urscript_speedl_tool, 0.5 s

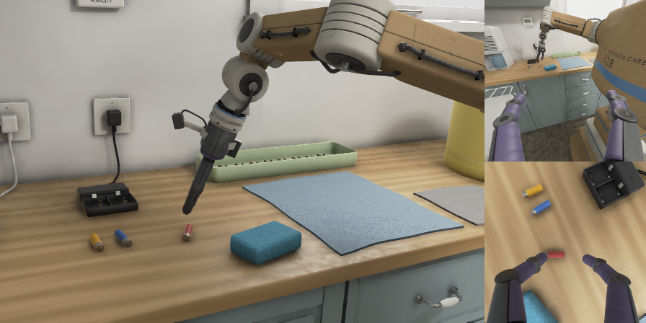R -77 346 899, -37 93 2, 3 -1 100, 56, tips 0 -37 146, 0 36 147. L 354 193 246, -23 23 94, 97 1 24, 126, tips 0 75 146, 0 -74 147. Camera 411, 1 29 96, 100 -4 0

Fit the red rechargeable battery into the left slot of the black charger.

speedl(in_tool([0.163, 0.159, 0.015, -0.54, 0.50, 0.28]), a=5) # right
rq_move(138) # right
set_thumb([0.000, 0.000, 0.000]) # right
set_index([0.000, 0.000, 0.000]) # right
speedl(in_tool([0.000, -0.001, 0.001, 0.00, 0.00, 0.00]), a=5) # left
rq_move(0) # left
set_thumb([0.000, 0.000, 0.000]) # left
set_index([0.000, 0.000, 0.000]) # left
